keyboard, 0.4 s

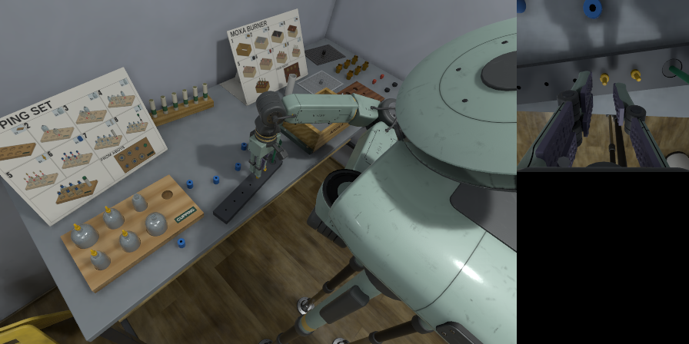R 85 711 572, -1 100 0, 70 1 72, 23. Base. Camera 1610, 9 79 61, 99 -11 0

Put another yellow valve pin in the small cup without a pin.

> d1 f4 w1
